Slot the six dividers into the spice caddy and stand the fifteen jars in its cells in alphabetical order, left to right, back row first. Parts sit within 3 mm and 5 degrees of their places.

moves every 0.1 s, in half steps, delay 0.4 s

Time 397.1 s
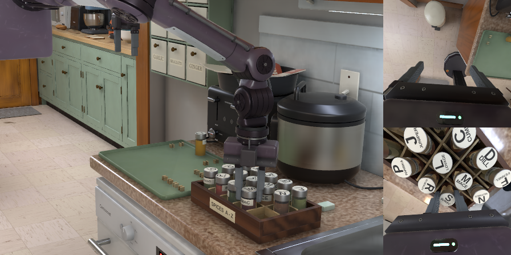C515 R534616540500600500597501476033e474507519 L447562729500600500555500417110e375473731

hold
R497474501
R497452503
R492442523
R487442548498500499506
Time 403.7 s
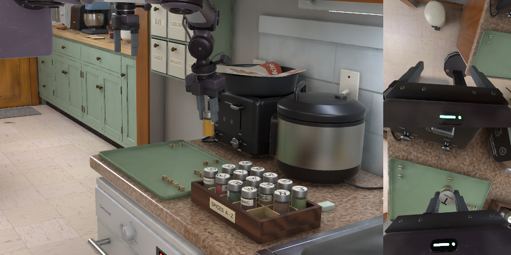C515 R516597641511598514576500436032e495506565 L447562729500600500555500417110e375473731

R520496399500488500500
R521498397500488500500
R520496399500488500500
R521494401498488499500
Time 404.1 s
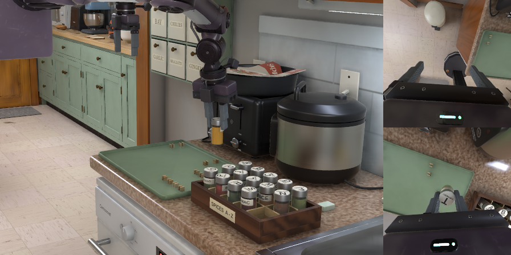C515 R521597619510598514582500443032e491504545 L447562729500600500555500417110e375473731

R521496401498488499500
R519496401500488500500
R520494399500488500500
R520494399498488499500
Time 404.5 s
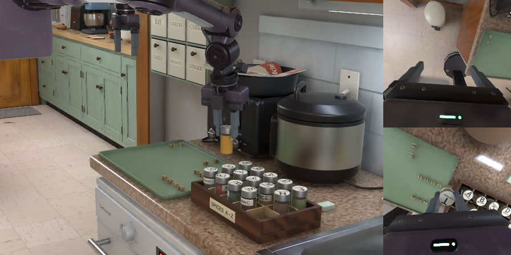C515 R527596593509598516588500452032e480504525 L447562729500600500555500417110e375473731

R519496401498488499500
R519496401498488499500
R519496402498488499500
R518496404500484500500
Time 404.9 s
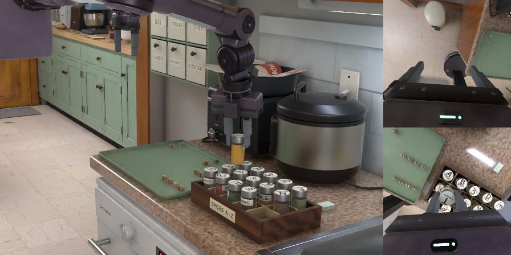C515 R531596573507598517592500460032e473505517 L447562729500600500555500417110e375473731

R518494411500482500500
R516496421498488499500
R513498430
R510502444
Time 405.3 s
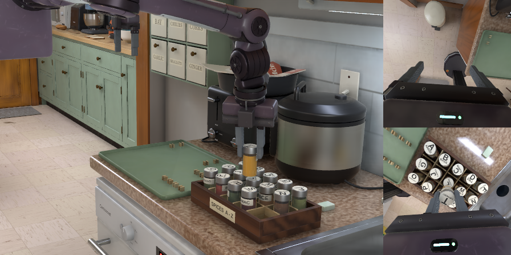C515 R537595548505598517596500471032e466505511 L447562729500600500555500417110e375473731

R506504460
R501502479
R498500495
hold
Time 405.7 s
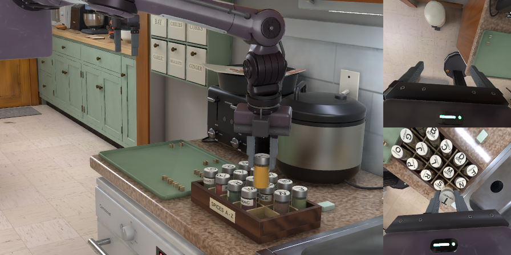C515 R540595534504599517597500476032e466505511 L447562729500600500555500417110e375473731

hold
hold
hold
R495496502
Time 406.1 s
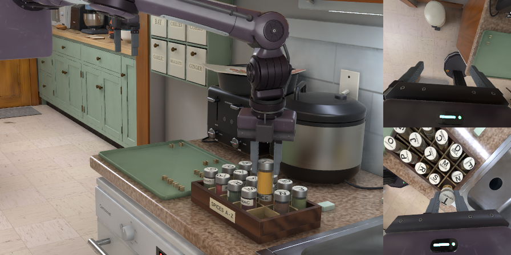C515 R541596530504599516597500476032e467505512 L447562729500600500555500417110e375473731

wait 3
R496520501
R496544501
R496560501
R497568501
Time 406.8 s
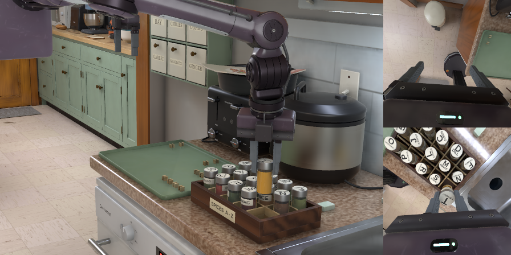C515 R541596530504599516597500476032e467505512 L447562729500600500555500417110e375473731

R498558499
R496538501501500498500
R494518500
hold
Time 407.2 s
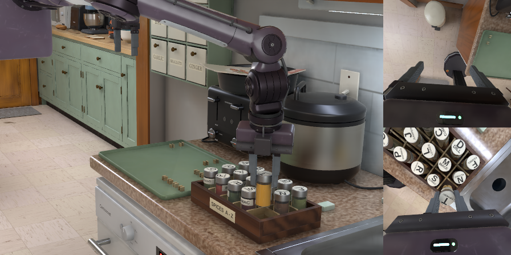C515 R541607530504599516597500476032e470507515 L447562729500600500555500417110e375473731

hold
hold
hold
hold
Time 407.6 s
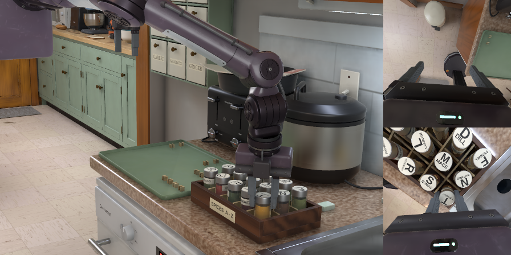C515 R541615530504598517597500476032e471508516 L447562729500600500555500417110e375473731

R499496502
R499496502
hold
hold
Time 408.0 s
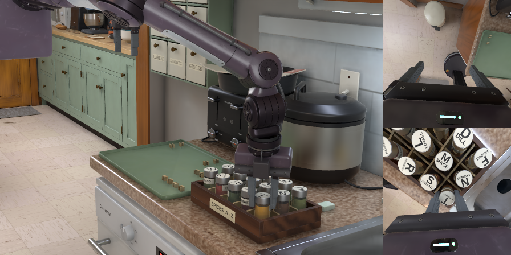C515 R541615530504598517597500476032e472508516 L447562729500600500555500417110e375473731

R496500501
R496502501
R496502501
R496502499500500500510
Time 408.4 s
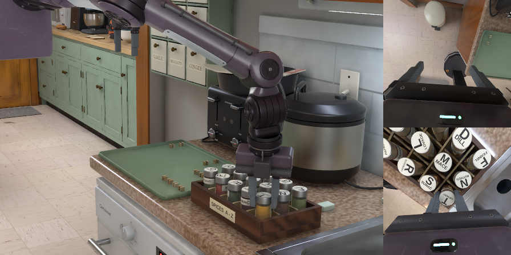C515 R541615530504598517597500476032e472508516 L447562729500600500555500417110e375473731

hold
hold
hold
hold
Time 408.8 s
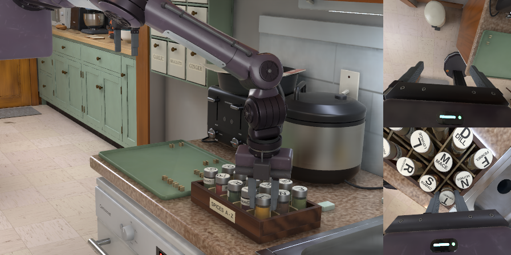C515 R541616530504598517597500476032e472508516 L447562729500600500555500417110e375473731

R497498501
hold
hold
hold
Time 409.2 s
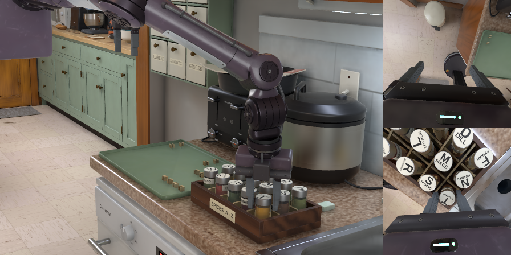C515 R541616530504598517597500476042e472508516 L447562729500600500555500417110e375473731

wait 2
R496478501
R496454501
R498434499497500501500
R496428499493500502500
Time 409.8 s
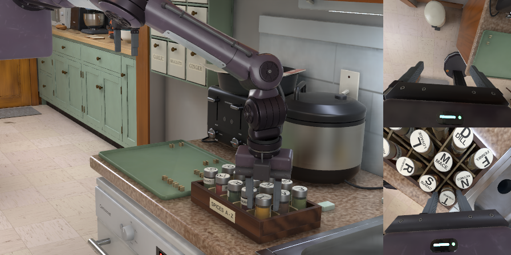C515 R541616530504598517597500476042e472508516 L447562729500600500555500417110e375473731

R494442498484500503500
R495464496476500506500
R496476499481500506500
R498482499488500504500
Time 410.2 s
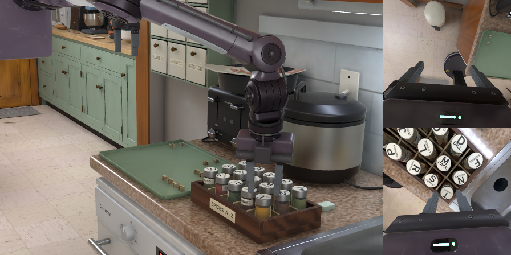C515 R541605530504599515597500476042e470507514 L447562729500600500555500417110e375473731

hold
R496496499
hold
hold
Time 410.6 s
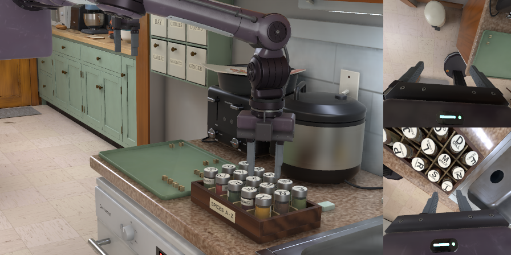C515 R541598529500600501597500476042e471505515 L447562729500600500555500417110e375473731

hold
hold
hold
R495498502
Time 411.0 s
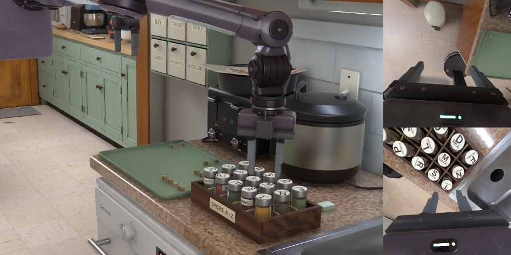C515 R540597529500600500597500476042e471505515 L447562729500600500555500417110e375473731

R495498502
hold
hold
hold
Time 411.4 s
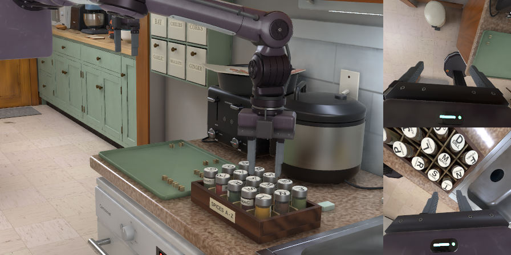C515 R540597529500600500597500476042e471505515 L447562729500600500555500417110e375473731

hold
hold
hold
hold
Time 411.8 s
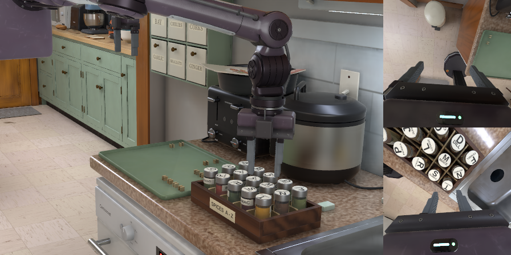C515 R540597529500600500597500476042e471505515 L447562729500600500555500417110e375473731

hold
hold
hold
hold
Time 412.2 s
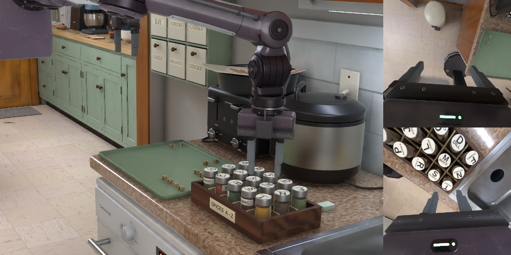C515 R540597529500600500597500476042e471505515 L447562729500600500555500417110e375473731

hold
hold
hold
hold
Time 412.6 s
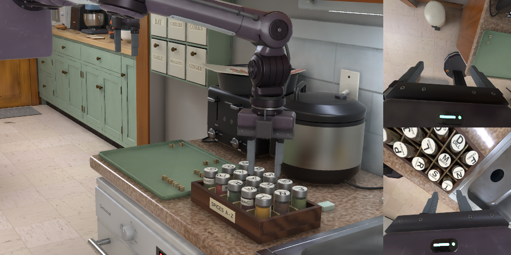C515 R540597529500600500597500476042e471505515 L447562729500600500555500417110e375473731

done
